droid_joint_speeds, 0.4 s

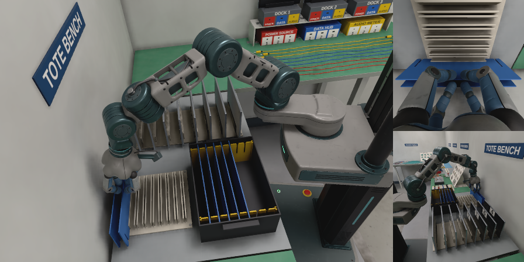R joints 5 -42 44 72 8 52 -28, 671 282 116, 21 5 -98, 51 85 15, 19, tips 0 -19 157, 19 0 157, 0 19 158, -19 0 157. Torso joints 591. Base. Camera 347 710 795, 13 -70 -70, -99 -12 -7

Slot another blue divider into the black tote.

[0.00, 0.00, 0.02, 0.01, -0.01, -0.03, 0.01, 0.89, 0.000, 0.007, 0.000, -0.006, 0.000, 0.001, 0.000, -0.007, 0.000, 0.007, 0.000, 0.000, 0.000, 0.000, 0.000, 0.000]
